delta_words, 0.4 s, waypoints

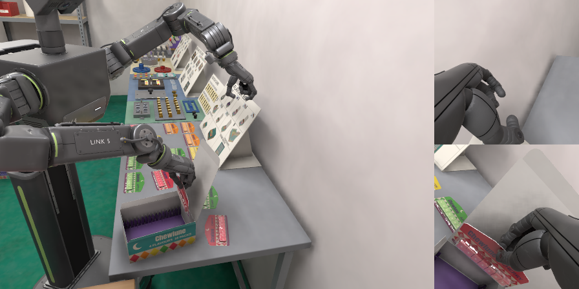R -67 472 609, 8 100 4, 89 -10 44, 0, tips 12 35 104, 19 45 105, 4 43 105, -9 36 47, -18 35 43. L 92 299 835, 0 100 0, -96 0 27, 18, tips 14 -18 90, 14 -61 91, 5 -36 62, -8 -33 55, -18 -32 50. Base. Camera 643, 3 49 87, 100 -6 0

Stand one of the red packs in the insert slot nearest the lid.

R right 2 down 28 ccw 5 tipleft 3t500513495i499494498m500494497r500500500l501499501 L right 0 open 1t500500500i500500500m500500500l500500500 B500500500
